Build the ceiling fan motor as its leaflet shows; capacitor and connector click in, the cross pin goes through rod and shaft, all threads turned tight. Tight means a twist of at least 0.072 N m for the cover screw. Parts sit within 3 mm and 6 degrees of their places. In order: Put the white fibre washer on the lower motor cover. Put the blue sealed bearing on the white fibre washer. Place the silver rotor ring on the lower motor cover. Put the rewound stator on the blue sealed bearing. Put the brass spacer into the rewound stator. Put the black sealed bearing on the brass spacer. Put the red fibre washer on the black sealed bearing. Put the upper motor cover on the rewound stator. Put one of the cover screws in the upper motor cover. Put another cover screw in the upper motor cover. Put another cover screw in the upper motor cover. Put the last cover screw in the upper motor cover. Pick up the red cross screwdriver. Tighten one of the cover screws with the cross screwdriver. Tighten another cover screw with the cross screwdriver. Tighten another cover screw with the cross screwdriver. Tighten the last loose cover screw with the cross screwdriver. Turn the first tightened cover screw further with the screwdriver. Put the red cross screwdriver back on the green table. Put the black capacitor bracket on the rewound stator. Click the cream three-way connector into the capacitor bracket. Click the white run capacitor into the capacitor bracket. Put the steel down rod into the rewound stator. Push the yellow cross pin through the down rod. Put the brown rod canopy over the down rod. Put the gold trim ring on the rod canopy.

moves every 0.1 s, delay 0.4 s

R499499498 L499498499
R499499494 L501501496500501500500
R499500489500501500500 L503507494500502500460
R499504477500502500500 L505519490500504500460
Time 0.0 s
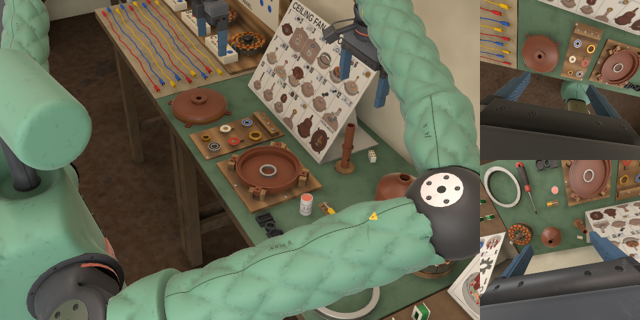C540 R563660498500600500454500589110e564624373 L481675576500600500547500412110e359643600

R497511466500503500460 L506531488500505500460
R496519457500503500460e506512463 L506543488501507500475e510508504
R496526452500504500460e505515458 L507551488501508500500e511508505
R496530452500504500461e505518458 L507553488500509500500e513509505
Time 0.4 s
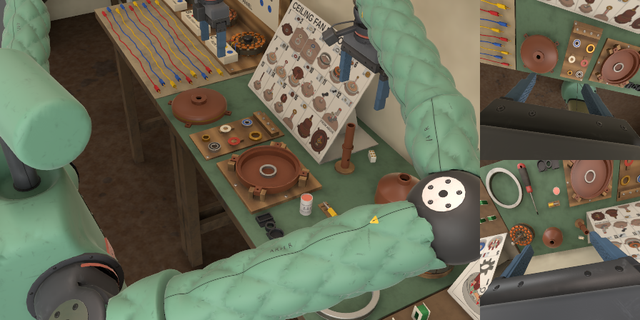C540 R562661494500600500455500589110e564624369 L482679574500600500544499410070e360644600

R496533454500504500500e504521459 L507554487500509500500e515510506
R496535454500504501500e503522459 L507553488500508500500e516509505
R496535455500504501500e501523460 L506550488500508500500e518507505
R496535454500504500500e500523460 L505541489500507500500e517509505
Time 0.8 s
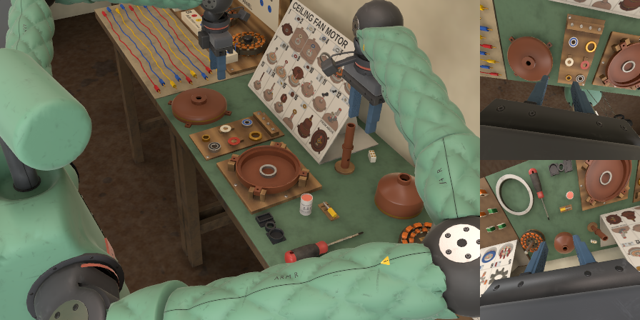C540 R561671476500600500459500591031e566629350 L485699570500600500534500406045e363648602

R495535455500504500500e498523461 L504529491500505500500e515513506
R495535456500504500500e497524461 L503518494500503499500e512514504
R496536456500504500500e495525461 L502510496e510512503
R496537455500504500500e493526461 L501504498e507507502
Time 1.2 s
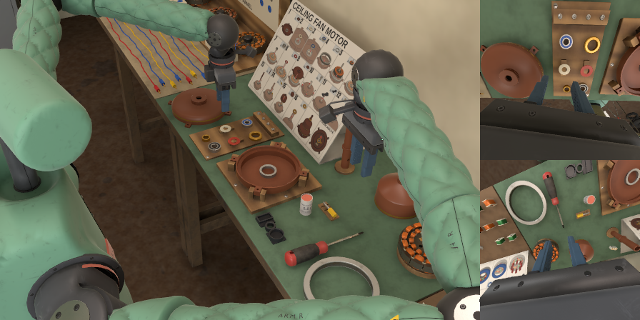C540 R559687458500600500465500594031e565638332 L488720565499600500523500403045e369652604

R497536455500504500500e491526460 Le506503501
R496536457500504500500e489525462
R496537456500505501500
R496535457500505500500
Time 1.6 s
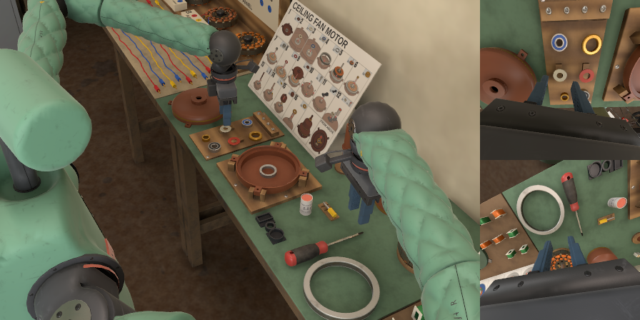C540 R557702440500600500470500595031e562647314 L489726564500600500520500402045e370657605

R497532459500504500500
R497526467499503500500
R498519475
R498511484500501500500
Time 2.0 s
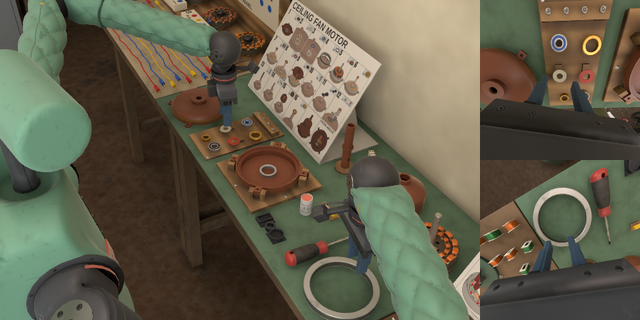C540 R556717423500600501477499597031e556658296 L489726564500600500520500402045e370657606

R498506490
hold
R500499498
hold
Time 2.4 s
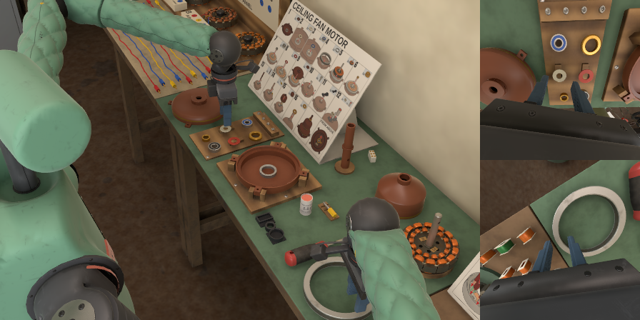C540 R555726412500600500480500598031e550665286 L489726564500600500521500402045e370657606

hold
R499499500
hold
L499498499
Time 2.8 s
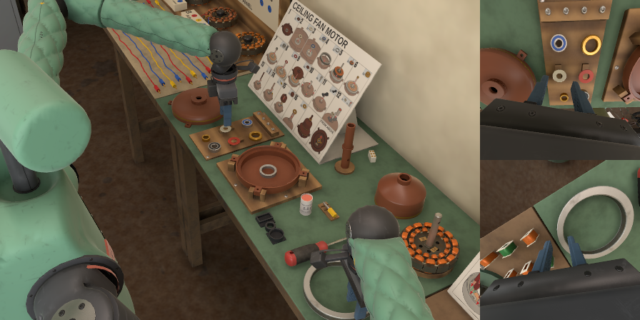C540 R555727411500600500480500598031e549666284 L489726564500600500520500402045e371657606

R498498499 L498497499
hold
L499498499
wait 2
L499504499
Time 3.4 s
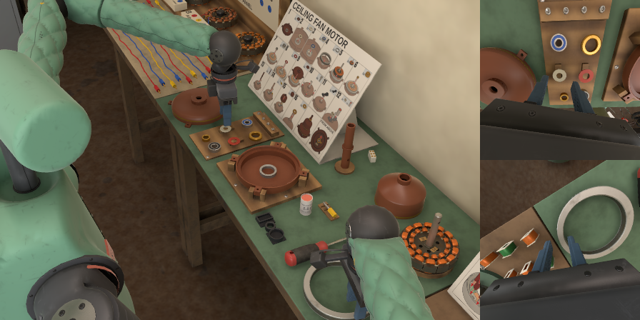C540 R555727411500600500480500598031e549666285 L489725564500600500521500402045e370657605

L499511499
L499517500
L499518500500501500500
L499514500e506511503
L499508499e505511503
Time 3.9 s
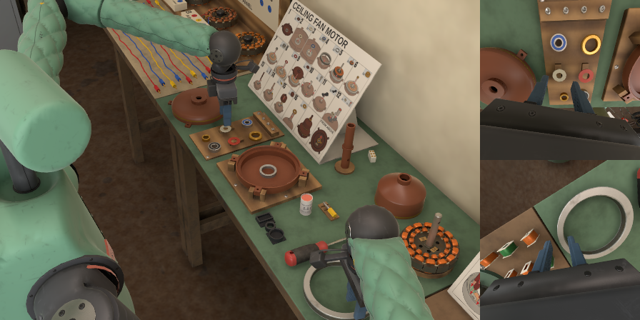C540 R555727411500600500480500598031e549666285 L489727563500600500521500402045e371658606

hold
hold
hold
L499498500500500500484
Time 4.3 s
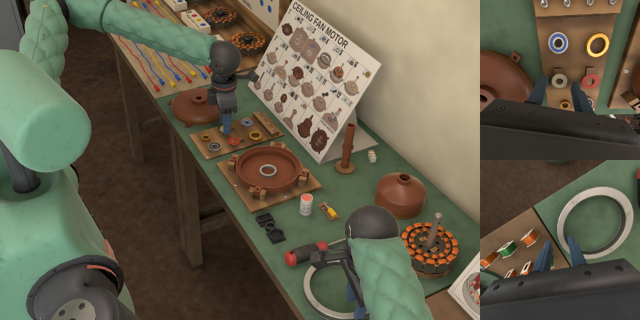C540 R555727411500600500480500598031e549666285 L489733564500600500520500402045e371662607

L499499500
hold
hold
hold
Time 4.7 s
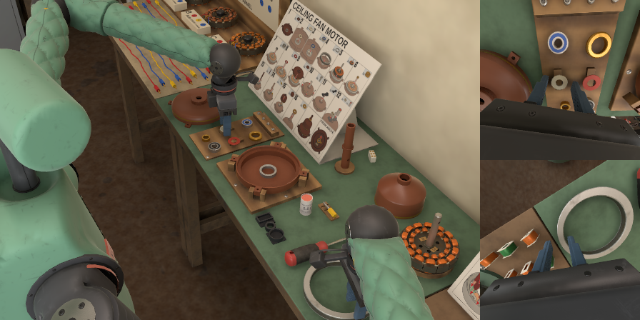C540 R555727411500600500480500598031e549666285 L489734564500600500520500402045e371662607

hold
hold
hold
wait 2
L500495499
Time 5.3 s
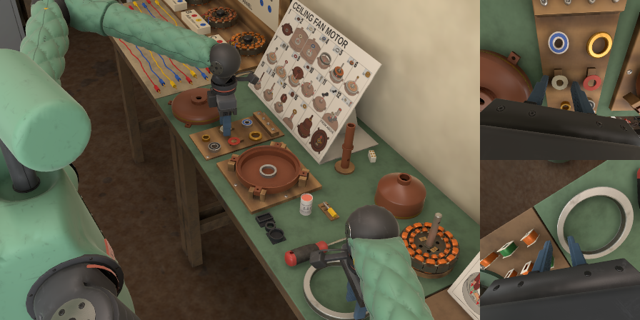C540 R555727411500600500480500598031e549666285 L489734564500600500520500402033e371662607

L500490498
L504485492500502500500
L510482481500506500500
L518482470500510500500
L523482461500513500500e545477498
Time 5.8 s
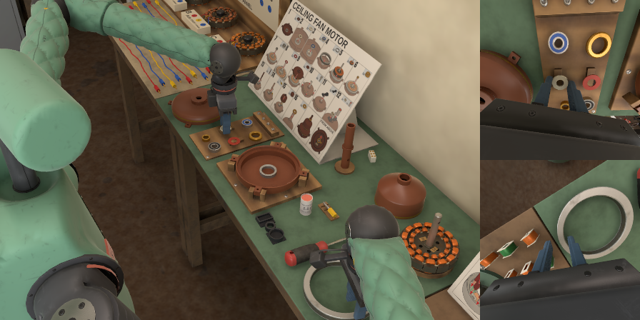C540 R555727411500600500480500598031e549666285 L489733564500600500520500402030e371662607

L526484456500514500500e551475496
L527484454500515500500e554476494
L527487454500515500500e555479492
R499498500 L527489454500515500500e556481490
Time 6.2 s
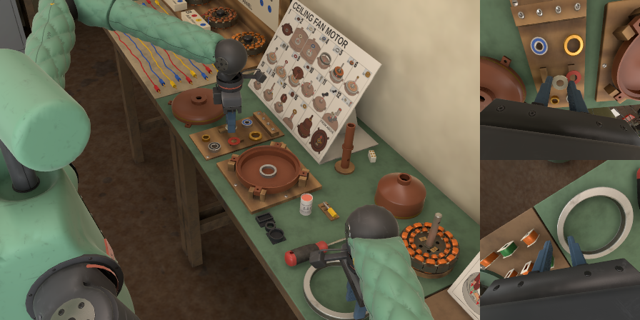C540 R555727411500600500480500598031e549666285 L495726553500600500507500400030e382656606

L527493455500514500500e555485489
L525496457499513500500e552488488
L520500466499510500500e543493489
L514501475500508499500e533496491
